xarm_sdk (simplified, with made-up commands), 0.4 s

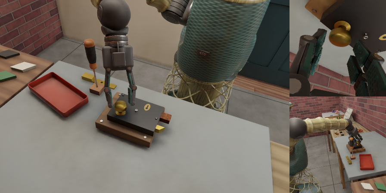R 762 -93 112, 43 38 -82, -66 75 0, 48. Camera 1107 143 540, -65 -30 -70, -49 87 8
arm.set_servo_cartesian([761.6, -93.3, 111.6, 179.7, 35.0, -138.9])
arm.set_gripper_position(364)

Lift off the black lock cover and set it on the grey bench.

arm.set_servo_cartesian([769.1, -86.5, 96.4, 179.8, 35.1, -138.9])
